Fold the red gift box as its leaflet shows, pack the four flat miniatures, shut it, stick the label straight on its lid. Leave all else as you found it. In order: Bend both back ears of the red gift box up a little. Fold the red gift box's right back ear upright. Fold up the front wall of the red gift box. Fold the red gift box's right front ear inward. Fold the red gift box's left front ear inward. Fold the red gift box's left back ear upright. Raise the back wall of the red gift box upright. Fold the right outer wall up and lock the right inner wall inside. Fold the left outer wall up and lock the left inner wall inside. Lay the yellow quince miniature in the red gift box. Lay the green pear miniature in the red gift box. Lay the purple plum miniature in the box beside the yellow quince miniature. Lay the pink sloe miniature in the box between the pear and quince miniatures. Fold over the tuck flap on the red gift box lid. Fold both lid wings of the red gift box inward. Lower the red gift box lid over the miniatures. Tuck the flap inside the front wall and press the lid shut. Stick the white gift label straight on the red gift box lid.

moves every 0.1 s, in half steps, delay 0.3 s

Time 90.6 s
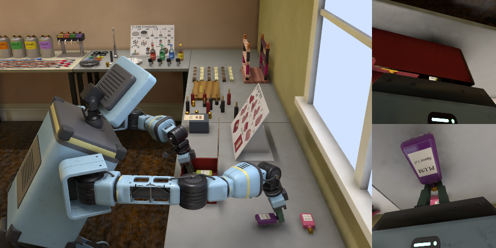C524 R586738563529596503490500600018e502682525 L502747652529596498508500600018e430698707

hold
R501500498
hold
Re501486503
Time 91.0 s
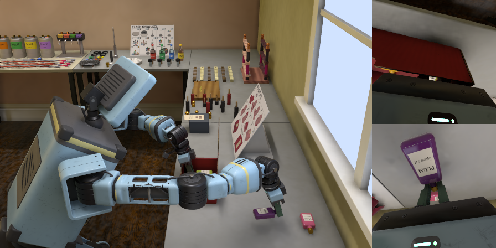C524 R584735563529596503490500600018e501680523 L502747652529596497508500600018e430698707

Re502476505
Re500476504
Re501476507
Re501480507
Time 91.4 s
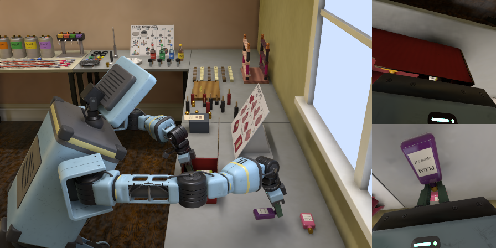C524 R585735562529596503490500600018e501679523 L502747652529596498508500600018e430698707

R500500500e499478506
Re500478509
Re498478508
hold
